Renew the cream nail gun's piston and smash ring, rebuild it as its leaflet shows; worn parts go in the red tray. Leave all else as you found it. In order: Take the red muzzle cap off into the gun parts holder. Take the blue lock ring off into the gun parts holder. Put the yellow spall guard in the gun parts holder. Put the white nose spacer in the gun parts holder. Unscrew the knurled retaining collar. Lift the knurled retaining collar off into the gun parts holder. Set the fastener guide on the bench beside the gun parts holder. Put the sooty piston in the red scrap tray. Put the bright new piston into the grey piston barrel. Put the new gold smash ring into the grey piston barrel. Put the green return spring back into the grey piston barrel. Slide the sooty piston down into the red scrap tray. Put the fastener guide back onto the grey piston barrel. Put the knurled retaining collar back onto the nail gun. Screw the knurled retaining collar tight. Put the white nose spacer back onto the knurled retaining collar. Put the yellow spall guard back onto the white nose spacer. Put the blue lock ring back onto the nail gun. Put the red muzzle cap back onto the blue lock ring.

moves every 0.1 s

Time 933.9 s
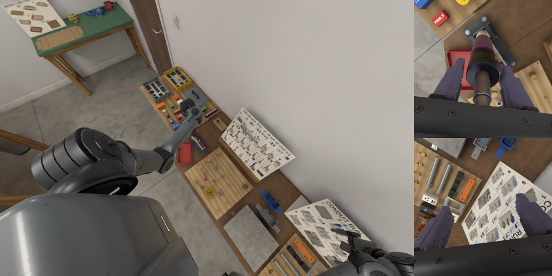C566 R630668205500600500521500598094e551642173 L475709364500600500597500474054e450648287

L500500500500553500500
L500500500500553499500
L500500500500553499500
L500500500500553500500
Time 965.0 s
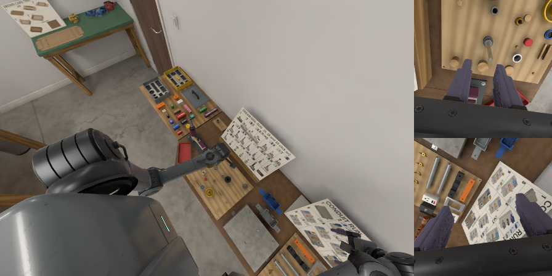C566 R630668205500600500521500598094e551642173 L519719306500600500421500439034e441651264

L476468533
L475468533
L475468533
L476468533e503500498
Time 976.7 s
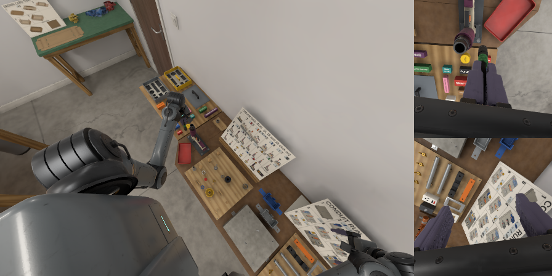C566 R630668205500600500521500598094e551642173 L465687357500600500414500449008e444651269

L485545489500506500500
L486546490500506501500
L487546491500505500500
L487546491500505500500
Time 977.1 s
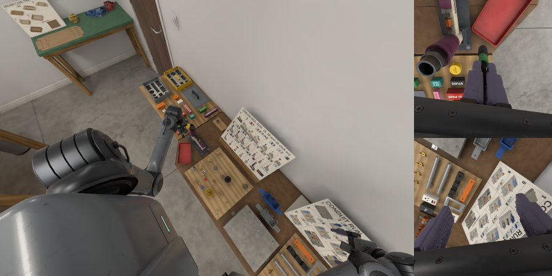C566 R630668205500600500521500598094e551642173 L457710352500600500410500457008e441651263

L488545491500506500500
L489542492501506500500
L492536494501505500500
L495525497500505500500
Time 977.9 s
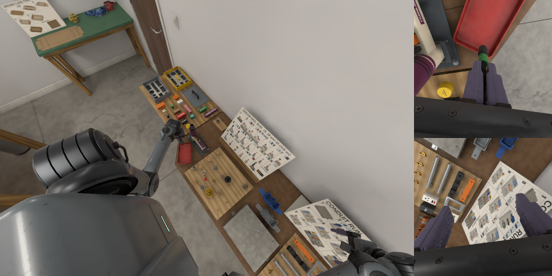C566 R630668205500600500521500598094e551642173 L452733348500600500405500470008e437651263

L501499500
hold
hold
L501505498
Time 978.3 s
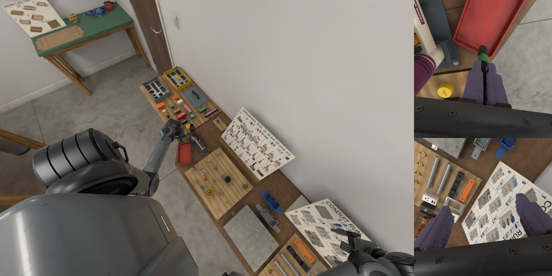C566 R630668205500600500521500598094e551642173 L452733348500600500405500470008e437651263

L502510496
L501514496
L500515499
L500512500
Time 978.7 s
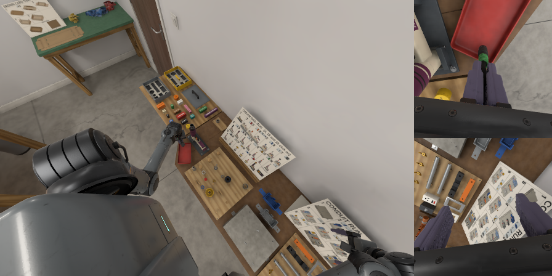C566 R630668205500600500521500598094e551642173 L453739347500600500405500470008e436651264

L500508500500500500520
hold
hold
hold
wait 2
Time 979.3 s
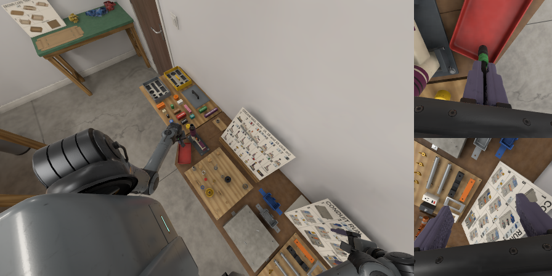C566 R630668205500600500521500598094e551642173 L453741346500600500405500470008e436651265

hold
hold
hold
L500501500
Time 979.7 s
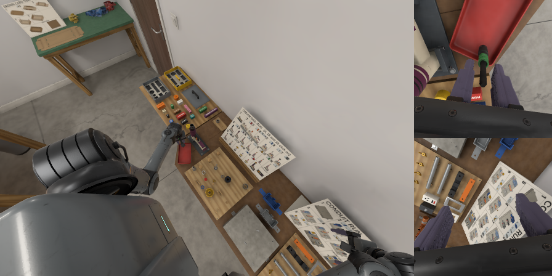C566 R630668205500600500521500598094e551642173 L453741347500600500405500470028e436651265

hold
hold
hold
L500492500
L500483500
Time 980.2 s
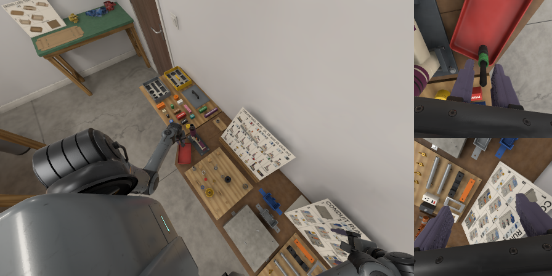C566 R630668205500600500521500598094e551642173 L453740347500600500405500470028e436651264

L500476500
L501472499
L507475495500498500500
L515481490500496500500
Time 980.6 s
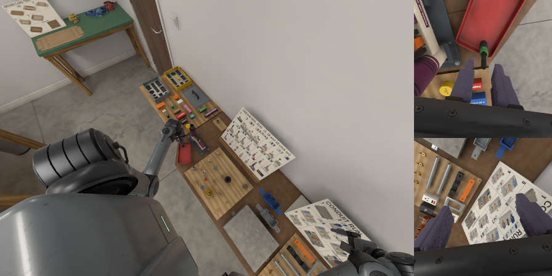C566 R630668205500600500521500598094e551642173 L454729346500600500405500469028e437651260

L526487482499495500500
L535491476499495500500
L540495472500495500500
L541497471500495500500
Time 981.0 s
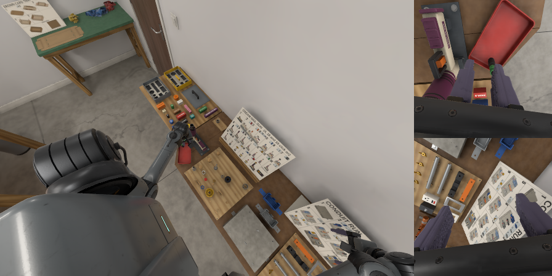C566 R630668205500600500521500598094e551642173 L468724336500600500408500462028e436650253

L541498472500495500500
L541498472500495500500
L541498471500495500500
L541498472500495500500
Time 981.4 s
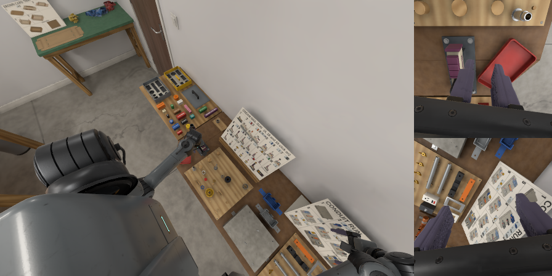C566 R630668205500600500521500598094e551642173 L486723323499600500411500454028e432650253

L541498472500495499500
L541497472500495499500
L541498471499495500500
L540499472499495500500
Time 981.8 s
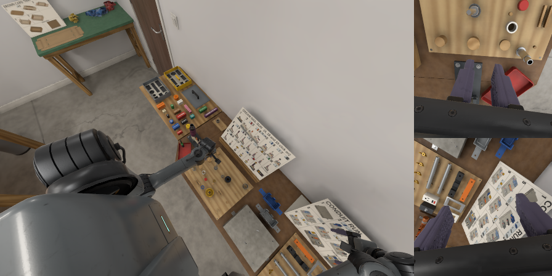C566 R630668205500600500521500598094e551642173 L504722310500600500415500448028e434650258

L537503475500495500500
L531507479500495500500
L520509486500495499500
L509509493500496499500
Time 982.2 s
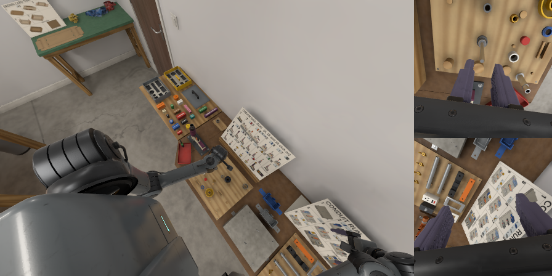C566 R630668205500600500521500598094e551642173 L518725301500600500419500441028e441651260

L502506497500498500500
hold
hold
hold
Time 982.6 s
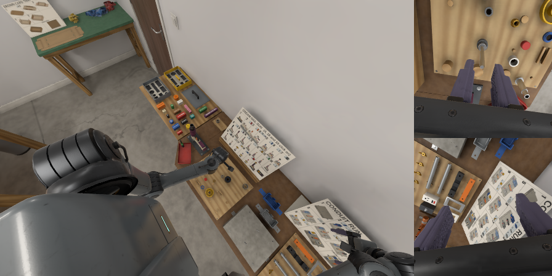C566 R630668205500600500521500598094e551642173 L518727301500600500420500439028e442651260

L499506502e500500500
L499513503e503500499
L499518502e506500498
L500519501e507500498
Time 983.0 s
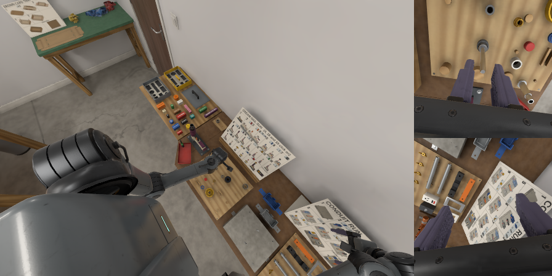C566 R630668205500600500521500598094e551642173 L518733301500600500420500439028e443651260

L500518500e507500498
L500516500500500500472e506499499
L500512500
L500508500
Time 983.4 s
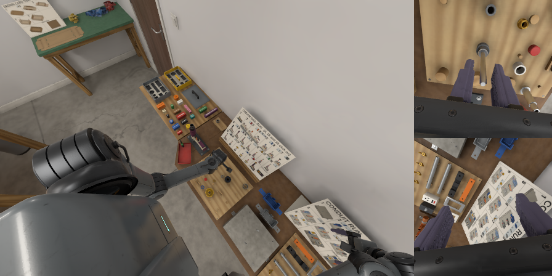C566 R630668205500600500521500598094e551642173 L518739301500600500420500440028e446651259

hold
L500501500
hold
hold
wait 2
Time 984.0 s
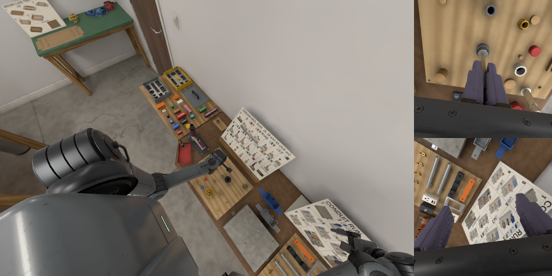C566 R630668205500600500521500598094e551642173 L518740301500600500420500440008e446651259

L500495500
L500488500
L500481500
L499475502
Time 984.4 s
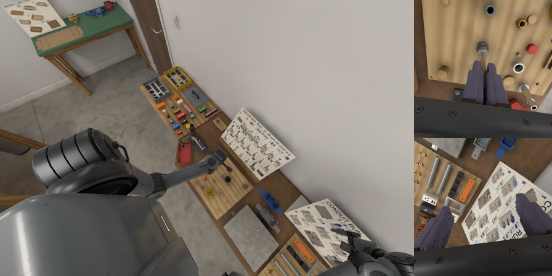C566 R630668205500600500521500598094e551642173 L518735301500600500420500440008e444651259

L495469509
L489465517
L482464526
L478465533
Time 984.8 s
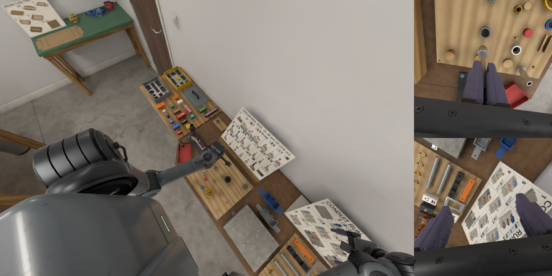C566 R630668205500600500521500598094e551642173 L513720308500600500420500440008e438651262

L476466537
L475467537
L475467537
L475467537
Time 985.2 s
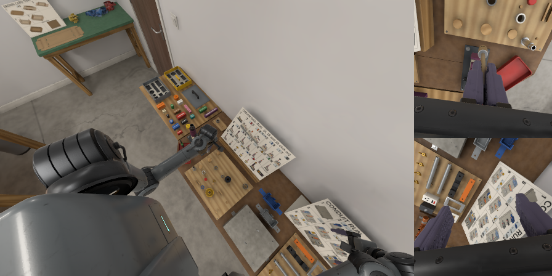C566 R630668205500600500521500598094e551642173 L502705325500600500420500439008e435651265

L475467537500500500500
L475467537
L476467537
L475468537e508499518
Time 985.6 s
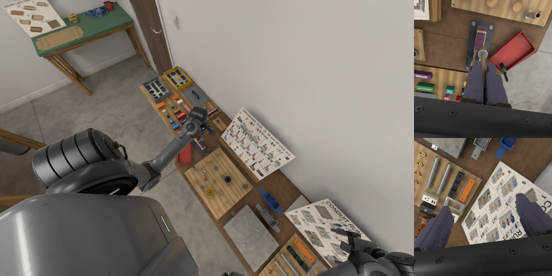C566 R630668205500600500521500598094e551642173 L492692339500600500420500440008e437651271

L474469539
L474473539
L475482537
L478492532
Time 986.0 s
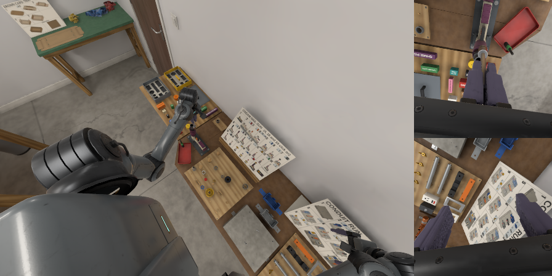C566 R630668205500600500521500598094e551642173 L481680356500600500420500439008e441650281

L485503522
L492509512
L497507504
L499502501
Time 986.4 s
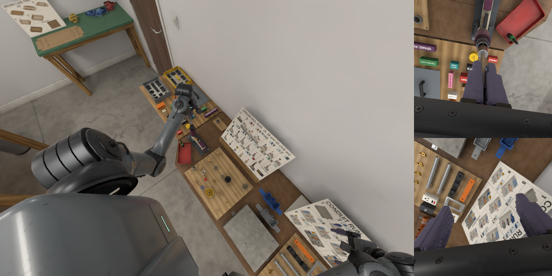C566 R630668205500600500521500598094e551642173 L475681364500600500420500440008e442649284

hold
hold
L500507500
L500514501
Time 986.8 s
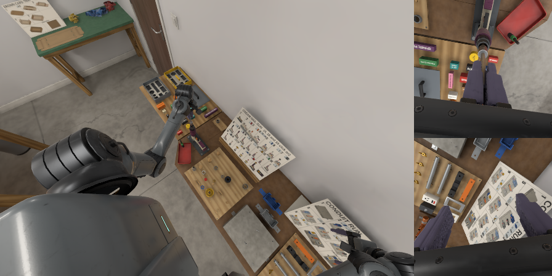C566 R630668205500600500521500598094e551642173 L475682364500600500420500440008e442649283

L500515500
L500514500
L500520500
L500527500
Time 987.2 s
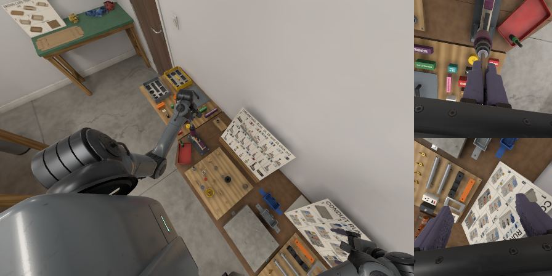C566 R630668205500600500521500598094e551642173 L475692365500600500420500439008e443649282

L500530500
L500529500
L500524500
L500518500
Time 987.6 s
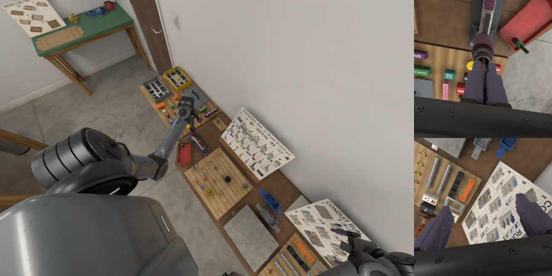C566 R630668205500600500521500598094e551642173 L475704364500600500420500439008e444650280

L500511500
L500506500
L500503500
hold
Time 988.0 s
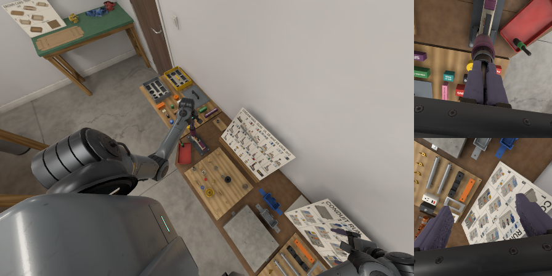C566 R630668205500600500521500598094e551642173 L475706365500600500420500439008e445650280

hold
L500502499500500500520
hold
hold
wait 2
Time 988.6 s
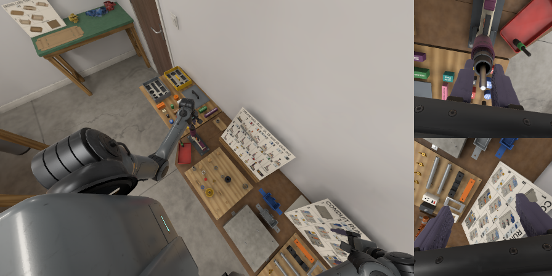C566 R630668205500600500521500598094e551642173 L475707364500600500420500439028e445650279

hold
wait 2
L500492501
L500483501
L500474500
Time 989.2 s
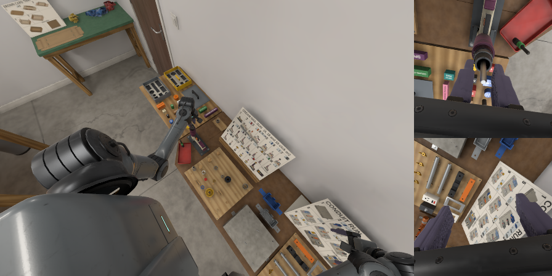C566 R630668205500600500521500598094e551642173 L475703365500600500420500439028e445650280

L501471498500500500503
L504475492500504500500
L507484484500509500500
L512497472500511500500
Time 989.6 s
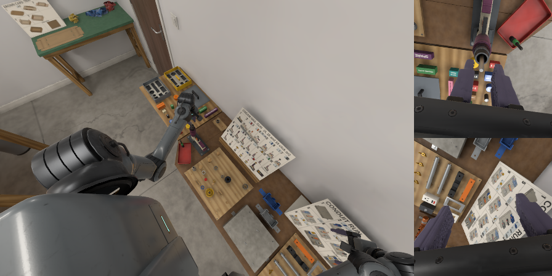C566 R630668205500600500521500598094e551642173 L477692361500600500417500445028e442650278

L517509463499511500500
L520520459499510500500
L520526458500510500500
L519530458500511500500
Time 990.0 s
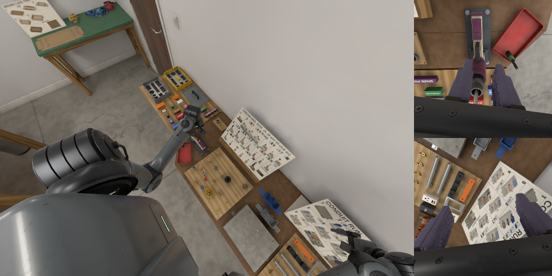C566 R630668205500600500521500598094e551642173 L485700344500600500409500459031e438651267

L519531458500511500500
L520531459500511500500
L519531459500511499500
L519531459500510499500
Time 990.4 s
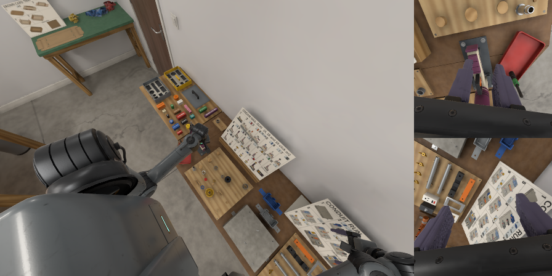C566 R630668205500600500521500598094e551642173 L494714325500600500403500475031e433650258

L520531459499510500500
L520530459500511500500
L519530459500511499500
L518530459500510499500
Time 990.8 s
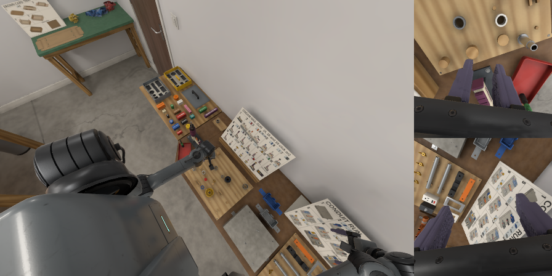C566 R630668205500600500521500598094e551642173 L502728307500600500400500491031e431650256

L520530459500510500500
L520531460500511500500
L519531461499511499500e510502503
L516531464499511499500e513502503
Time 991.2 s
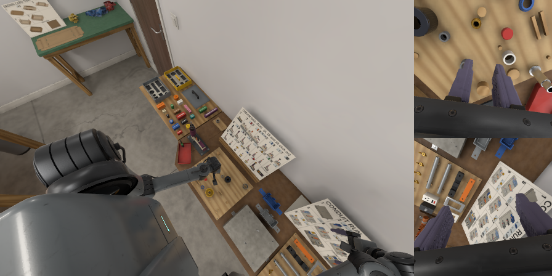C566 R630668205500600500521500598094e551642173 L511741289500600500400500508031e434650257

L513530471500511500500
L509523482500510500500
L504515492500509499500
L501508497500506499500
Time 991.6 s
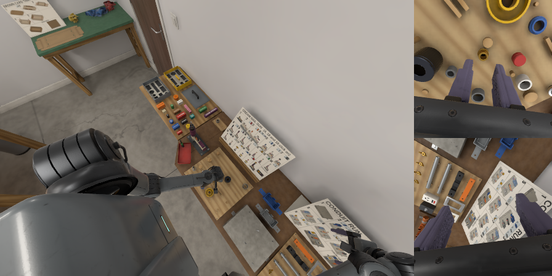C566 R630668205500600500521500598094e551642173 L515752280500600500403500523031e440651259

hold
hold
hold
L500507500
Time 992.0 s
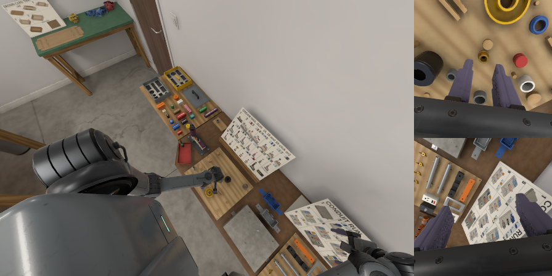C566 R630668205500600500521500598094e551642173 L515753280500600500403500525031e440651259

L501514499
L501515499
L500512499500500500476
L500509500
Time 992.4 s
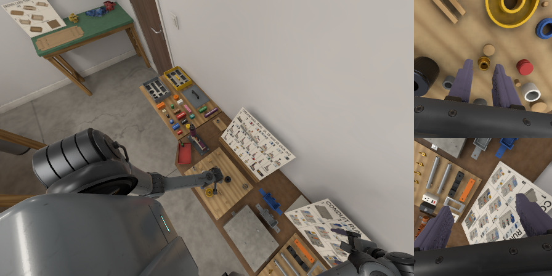C566 R630668205500600500521500598094e551642173 L515758280500600500403500525031e444651260

L500506501
L500503500
hold
hold
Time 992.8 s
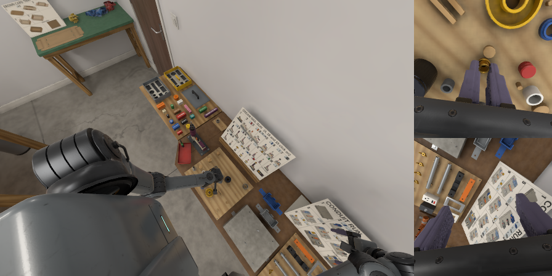C566 R630668205500600500521500598094e551642173 L515760280500600500403500525015e445651260

hold
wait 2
L500495500
L500488500
L499481500
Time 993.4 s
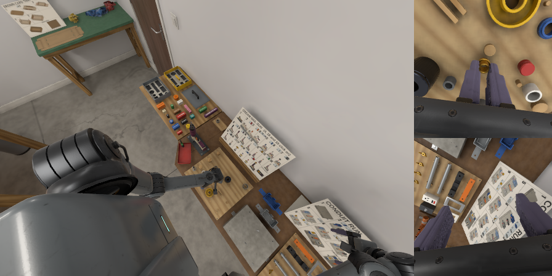C566 R630668205500600500521500598094e551642173 L515758280501600500403500525014e443651260

L499476502
L496471509500496501500
L492468518500491501500
L486467528500489500500
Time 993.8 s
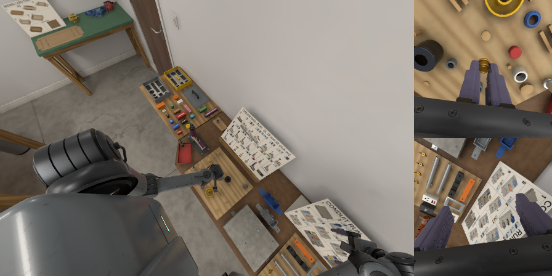C566 R630668205500600500521500598094e551642173 L513745284500600500402500519014e436651258

L483467536500489500500
L481468540500489500500
L481469541500489500500
L481470540500489501500
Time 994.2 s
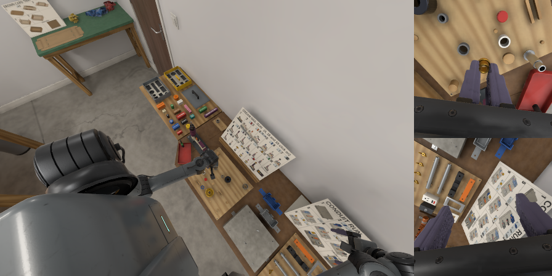C566 R630668205500600500521500598094e551642173 L505730300501600500400501502014e430650256

L481470541500489501500
L481469541500490500500
L481469540500490500500
L481470540500489501500
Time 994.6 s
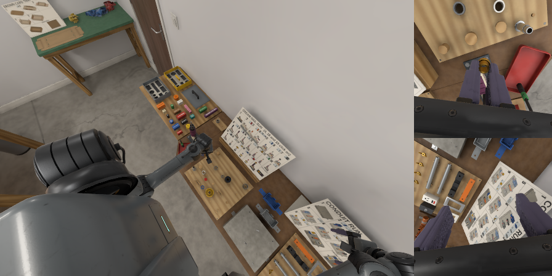C566 R630668205500600500521500598094e551642173 L497717318501600500401501486014e432650256

L481470541500489501500
L481470541500489500500
L481470540500490500500
L481470540501490501500
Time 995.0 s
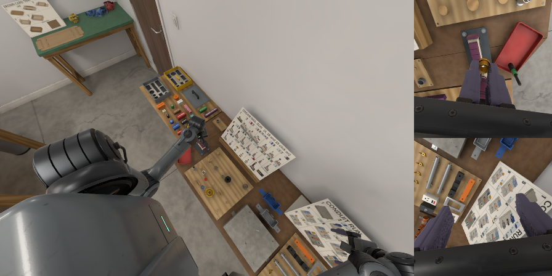C566 R630668205500600500521500598094e551642173 L488703336501600499405500470014e437651262

L481469541501489501500
L480471542500489500500
L480475542500489500500
L481485540500489501500
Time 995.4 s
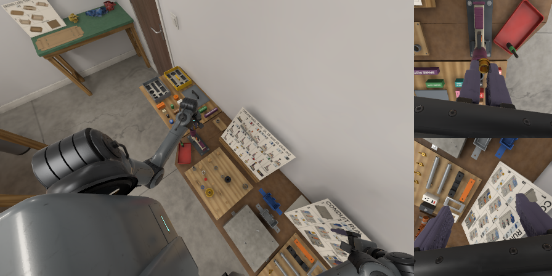C566 R630668205500600500521500598094e551642173 L480691354500600500411500454014e441651274

L484495535500490500500
L489504523500490500500
L494509512500490500500
L498507504501494500500
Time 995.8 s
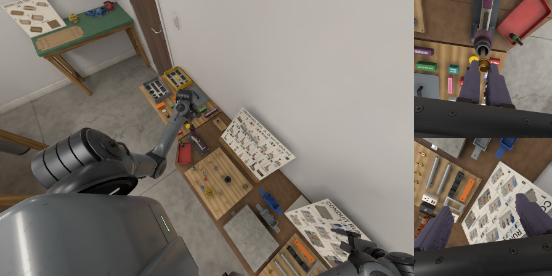C566 R630668205500600500521500598094e551642173 L475691365500600499418500442014e443649282

L500502501
hold
hold
L500505500
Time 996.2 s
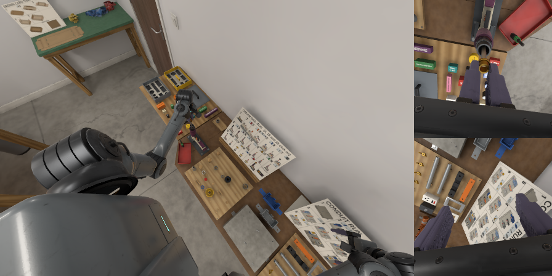C566 R630668205500600500521500598094e551642173 L474692366500600500420500439014e443649282

L500510500
L500512499
L500512500
L500518500
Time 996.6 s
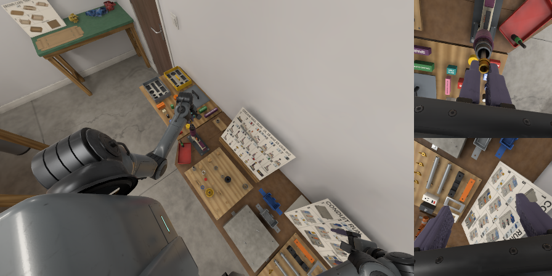C566 R630668205500600500521500598094e551642173 L474697366500600500420500440014e443650281

L500524500
L500521500
L500515500
L500510500
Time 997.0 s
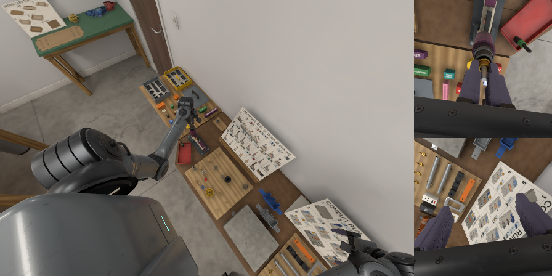C566 R630668205500600500521500598094e551642173 L474706366500600500420500439014e445650280

L500506500
L500502500
L500501500
hold
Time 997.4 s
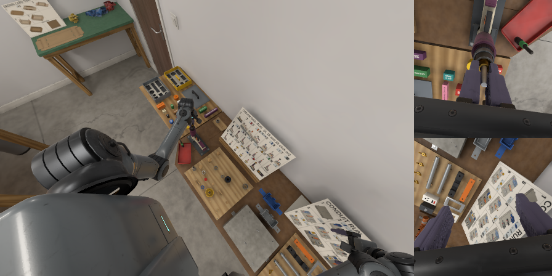C566 R630668205500600500521500598094e551642173 L474707366500600500420501439014e446650280

hold
L500499500500500500514
hold
hold
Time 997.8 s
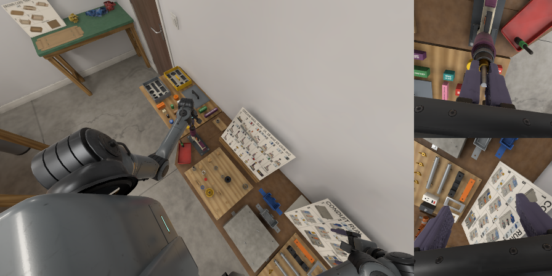C566 R630668205500600500521500598094e551642173 L474707366500600500420501439014e446650280

hold
hold
hold
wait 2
L500491500
